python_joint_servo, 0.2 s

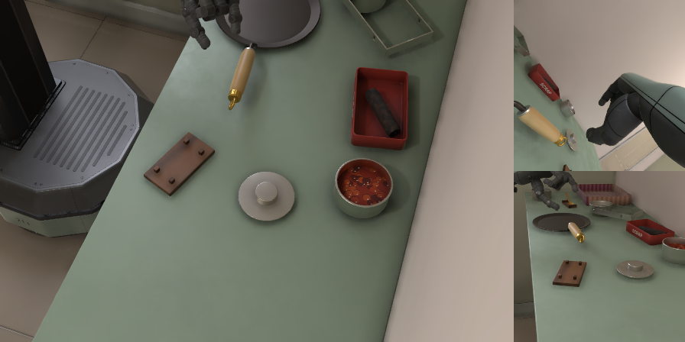R joints 8 -4 128 -22 -39 -9, 624 -140 165, 60 -54 -59, 74 10 67, 38, tips 19 17 148, 20 96 149, 8 52 90, -13 48 79. Torso joints 625. Camera 1010 -949 1122, -19 49 -85, 93 36 0
arm.servo_j([0.145, -0.078, 2.231, -0.378, -0.685, -0.162])
arm.gripper.move(0.038)
arm.move_thumb(0.019, 0.017, 0.148)
arm.move_index(0.020, 0.096, 0.149)
arm.move_middle(0.008, 0.052, 0.090)
arm.move_ring(-0.013, 0.048, 0.079)
torso.move(0.625)

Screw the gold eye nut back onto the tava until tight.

finish()
